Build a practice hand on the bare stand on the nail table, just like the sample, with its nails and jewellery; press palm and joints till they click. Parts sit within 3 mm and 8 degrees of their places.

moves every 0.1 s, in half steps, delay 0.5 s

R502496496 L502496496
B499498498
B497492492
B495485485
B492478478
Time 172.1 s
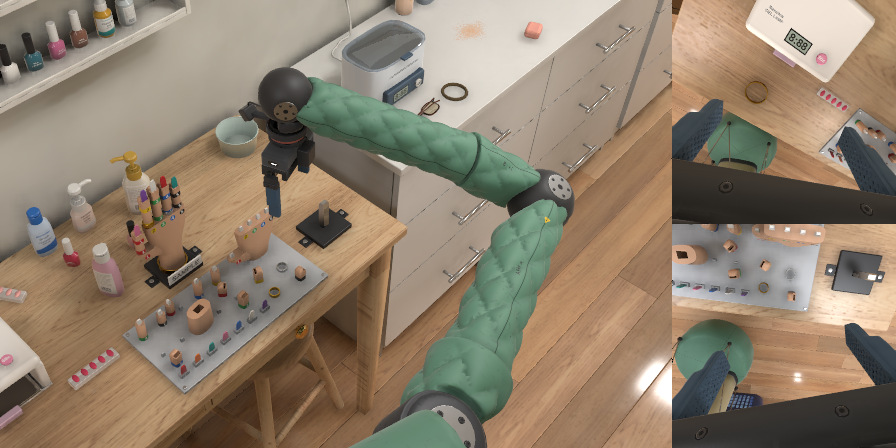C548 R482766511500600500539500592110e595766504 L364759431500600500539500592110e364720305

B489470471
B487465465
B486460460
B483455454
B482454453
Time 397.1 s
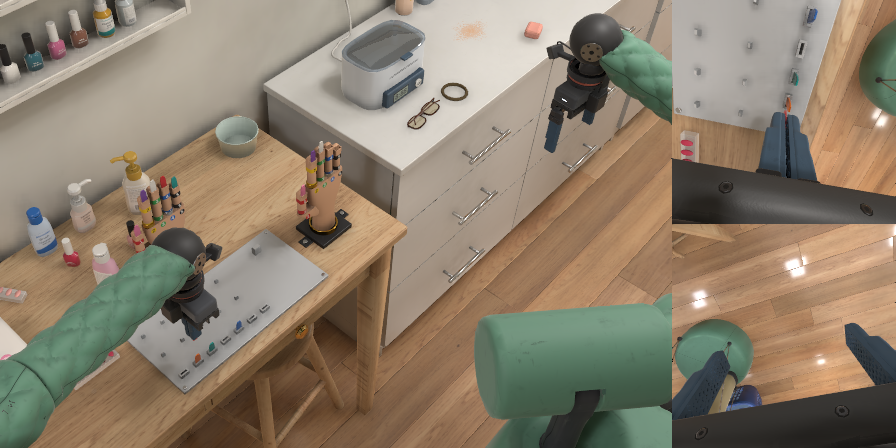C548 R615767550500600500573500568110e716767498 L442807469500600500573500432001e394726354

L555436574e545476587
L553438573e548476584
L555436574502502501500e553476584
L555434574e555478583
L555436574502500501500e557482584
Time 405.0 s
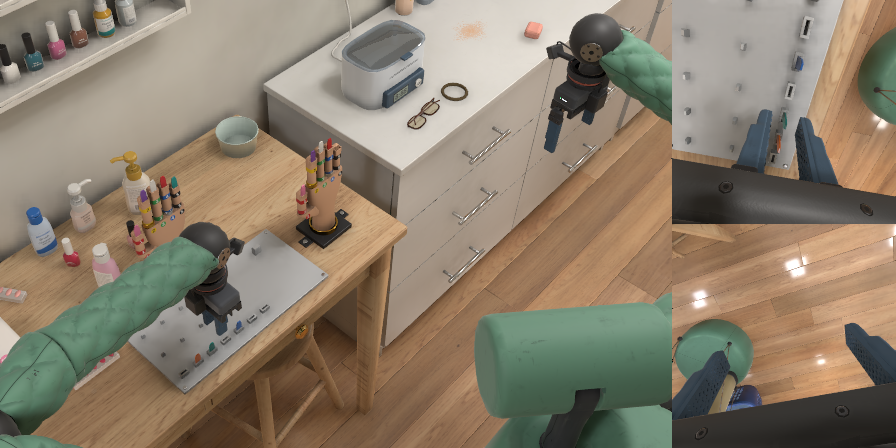C548 R615767550500600500573500568110e716767498 L446818470499600500572501431024e394729359

hold
L499496497501500498500
L501498498
hold
hold
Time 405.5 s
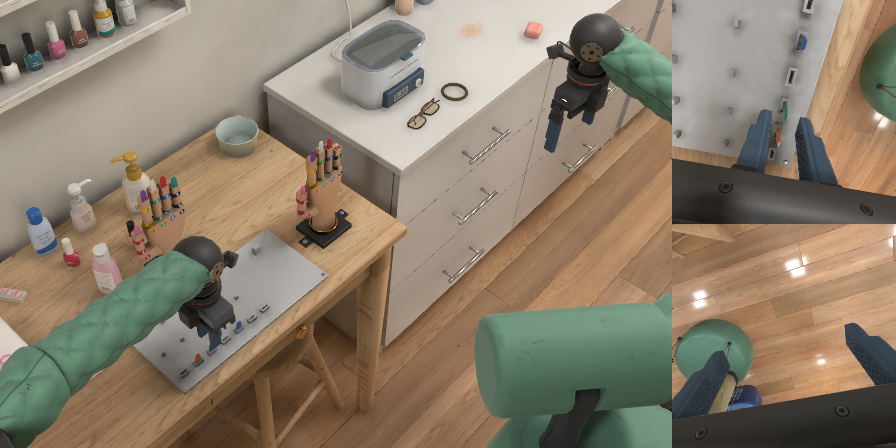C548 R615767550500600500573500568110e716767498 L445820468499600500572500431024e394729358

hold
L500512500500500500491
L500526500
L501530498
L501522498
L501512498
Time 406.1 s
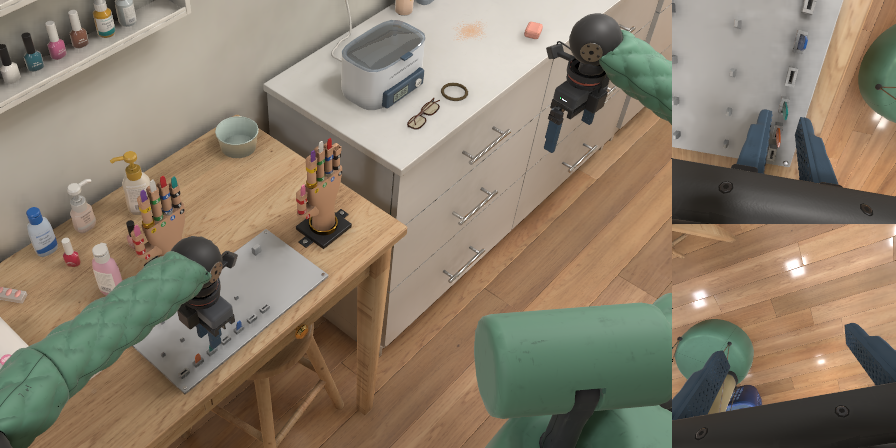C548 R615767550500600500573500568110e716767498 L445820468500600500572500431024e394730358

L499504497
hold
L501498498500500500485
L501496498
hold
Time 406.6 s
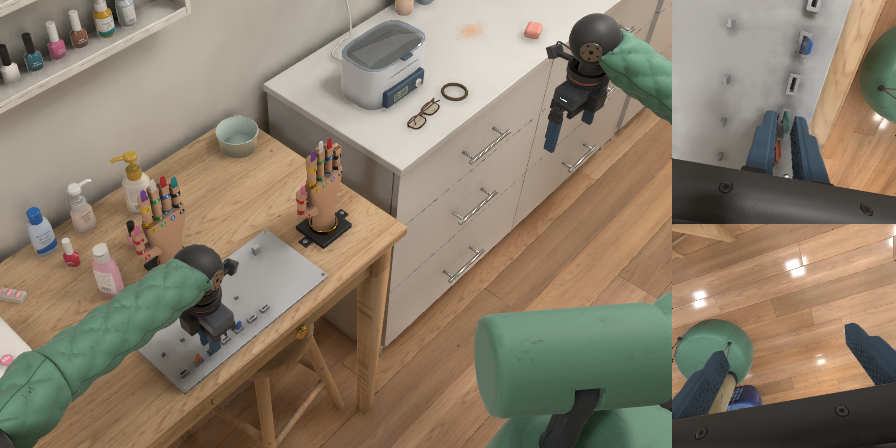C548 R615767550500600500573500568110e715767498 L445826469500600500572500431015e394733359

hold
hold
hold
hold
hold
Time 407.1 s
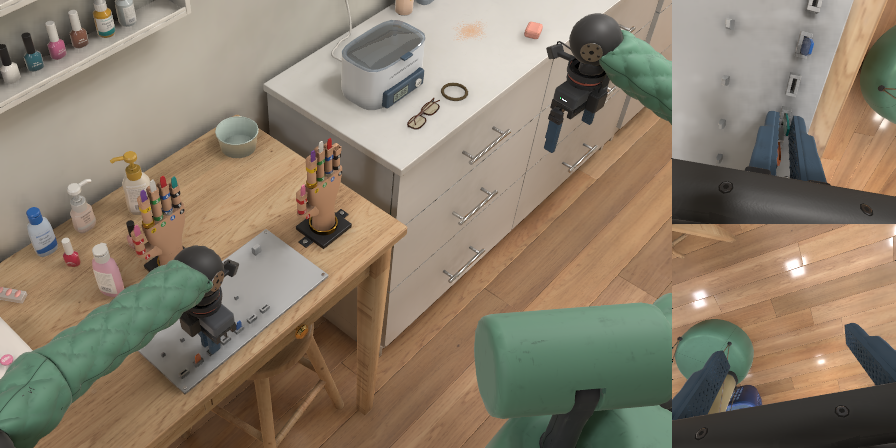C548 R615767550500600500573500568110e716767498 L445826469500600500572500431001e393733359

L501478498
L501454498e505478502
L499426497e509462495
L501404498e511456494
L509396510
L519396526
L533410545e527460553
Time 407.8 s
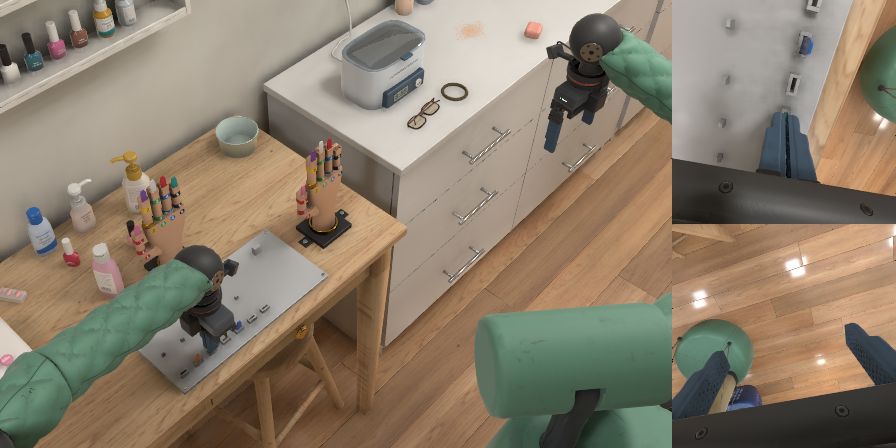C548 R615767550500600500573500568110e716767498 L445823469500600500572500431001e394731359

L543424562e532462571
L553434573e538468587
L554444576e541474590
L554448576502500501500
L556448577
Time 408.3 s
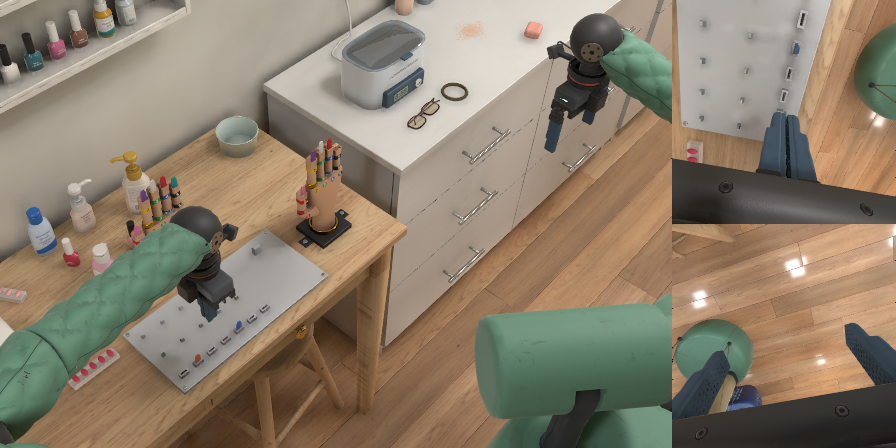C548 R615766550500600500573500568110e716767498 L447802472500600500572500431001e396722358

L556450577e550484590
L557448579e557480590
L557448579e561482590
L555448579e562488588
L557446579502500501500e566492588
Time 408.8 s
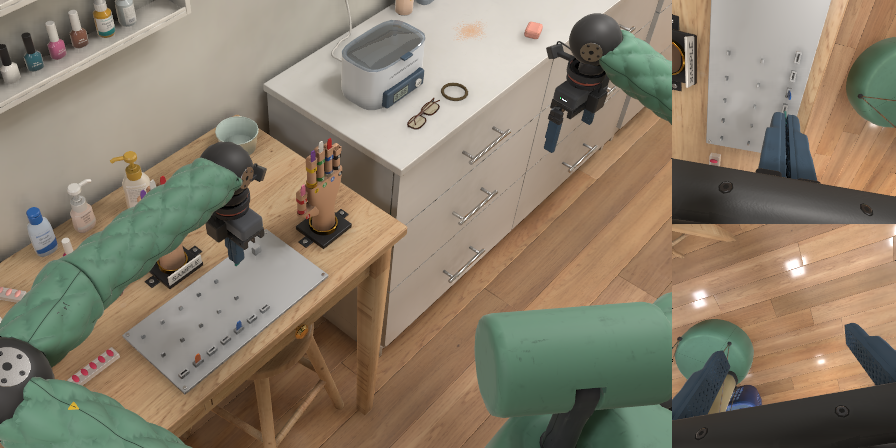C548 R615767550500600500573500568110e715767498 L461784493500600500572500431001e408711381

L556448577e570492585
L556450577e574494585
L555448579e577498584
L556448577502500501500e581500584
L556450577e587502582
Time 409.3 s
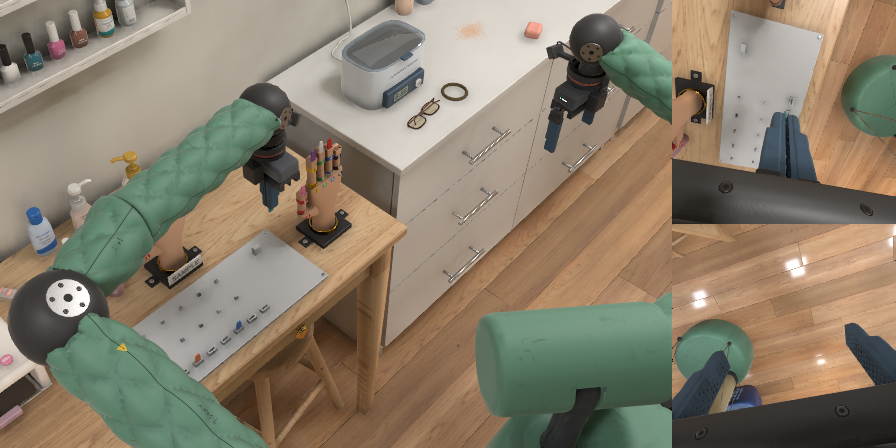C548 R615767550500600500573500568110e715767498 L476771515500600500573500431001e423706402

L555456579e593508582
L555466579e597516584
L549506567e581532575
L538548552e559546565
L517574527502500501500e525552544
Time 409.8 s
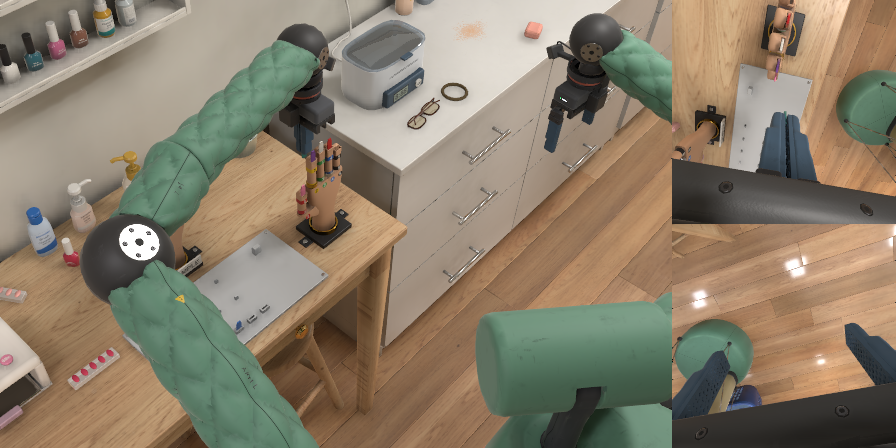C548 R615767550500600500573500568110e715767498 L491758536499600500573500431001e443703421

L504574506e504546526
L498558495e499538517
L500536496e505530518
L502516496
hold
